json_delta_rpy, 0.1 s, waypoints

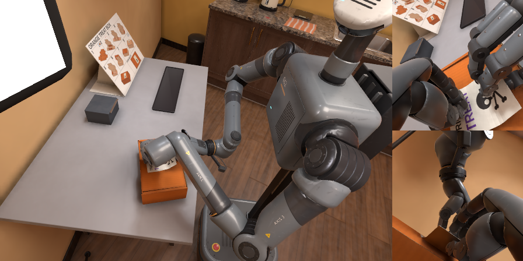R 442 20 109, 85 26 -46, 44 14 89, 14, tips 16 32 124, 25 62 124, 6 62 125, -14 61 120. L 509 38 94, 2 0 -100, -46 89 -1, 0, tips 14 -43 121, 24 -48 123, 6 -49 123, -13 -52 121. Base. Camera 400 525 804, -4 -69 -73, -99 -7 12

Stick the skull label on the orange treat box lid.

{"right": {"position": {"x": -1.6, "y": -0.6, "z": 1.3}, "rotation": {"roll": 0.1, "pitch": 0.2, "yaw": -0.6}, "grip": 0.23, "thumb": {"thumb_x": 1.0, "thumb_y": -5.7, "thumb_z": -0.6}, "index": {"index_x": 0.0, "index_y": 2.3, "index_z": 0.0}, "middle": {"middle_x": 0.0, "middle_y": 1.9, "middle_z": 0.1}, "ring": {"ring_x": 0.1, "ring_y": 2.8, "ring_z": 0.7}}, "left": {"position": {"x": -0.2, "y": 3.9, "z": -13.7}, "rotation": {"roll": 0.4, "pitch": 0.5, "yaw": 0.1}, "thumb": {"thumb_x": 6.4, "thumb_y": -29.8, "thumb_z": -16.9}, "index": {"index_x": -1.0, "index_y": 15.9, "index_z": -8.6}, "middle": {"middle_x": 0.0, "middle_y": 8.6, "middle_z": -4.6}, "ring": {"ring_x": 0.4, "ring_y": -0.8, "ring_z": -0.8}}, "base": {"forward": 0.4, "left": -0.1, "turn_left": 0.0}}
